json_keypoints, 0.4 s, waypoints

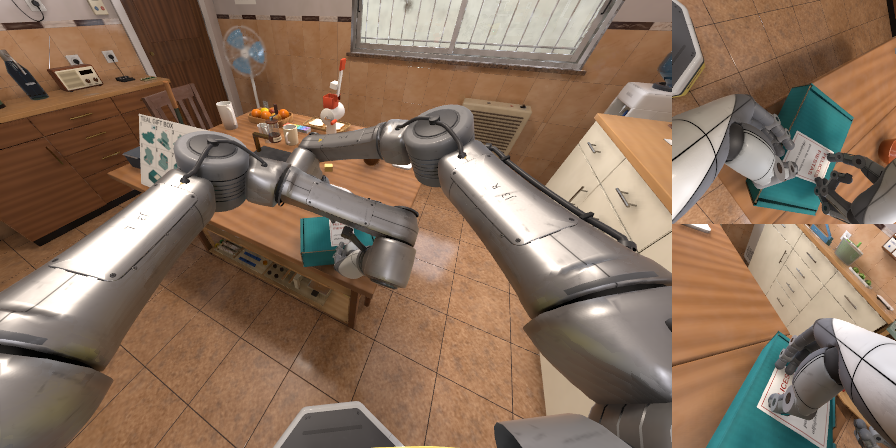R 672 -73 90, 1 -2 -100, 3 -100 2, 35, tips 14 24 134, 25 75 136, 7 76 135, -11 43 72. L 536 -75 121, 95 -11 -30, 20 -53 82, 16, tips 16 -35 134, 25 -67 135, 7 -67 135, -11 -44 71. Base. Head -5 44. Camera 135 -11 594, 71 -6 -70, -8 -100 0
{"right": {"points": [670.3, -70.8, 209.7, 670.8, -45.5, 89.2, 672.6, -100.3, 90.2], "thumb": [14.3, 24.5, 134.2], "index": [25.3, 74.6, 135.6], "middle": [6.8, 76.3, 135.5], "ring": [-11.0, 43.4, 71.7]}, "left": {"points": [422.6, -62.1, 157.2, 539.9, -84.9, 136.1, 532.8, -65.9, 106.6], "thumb": [15.9, -34.7, 134.3], "index": [25.3, -66.6, 135.4], "middle": [6.8, -66.6, 135.4], "ring": [-10.7, -43.6, 71.3]}, "base": [0.0, 0.0, 0.000], "head": [-0.085, 0.775]}

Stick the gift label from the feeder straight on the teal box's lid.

{"right": {"points": [670.8, -66.7, 203.7, 670.3, -39.5, 82.7, 672.5, -101.8, 84.7], "thumb": [13.4, 17.9, 135.3], "index": [25.8, 76.4, 135.2], "middle": [6.8, 76.0, 136.0], "ring": [-11.0, 43.4, 71.9]}, "left": {"points": [412.3, 63.9, 175.8, 520.6, 9.5, 169.8, 520.7, 24.9, 137.8], "thumb": [16.4, -35.3, 134.3], "middle": [6.9, -67.3, 135.3], "ring": [-10.6, -43.9, 70.9]}, "base": [0.1, -0.1, 0.000]}
